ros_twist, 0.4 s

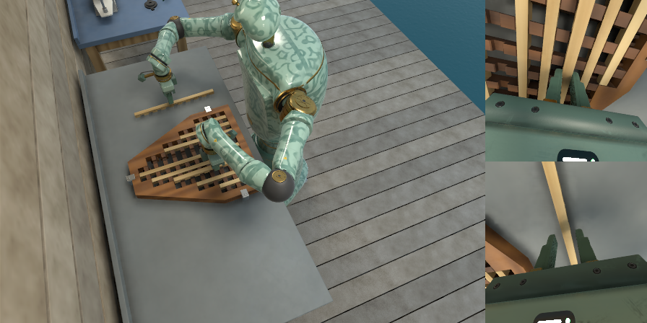R 464 -173 51, 0 0 -100, 4 -100 0, 32. L 389 222 57, -3 0 -100, 0 100 0, 15. Base. Camera 526 814 1080, -20 -48 -86, -93 37 1

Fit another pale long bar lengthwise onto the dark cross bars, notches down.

right_twist: {linear: {x: 0.002, y: 0.001, z: -0.041}, angular: {x: 0.00, y: 0.00, z: 0.00}}
right_gripper: {position: 0.032}
left_twist: {linear: {x: 0.011, y: 0.000, z: -0.013}, angular: {x: 0.00, y: 0.00, z: 0.00}}
left_gripper: {position: 0.000}
cmd_vel: {linear: {x: 0.000, y: 0.000}, angular: {z: 0.000}}
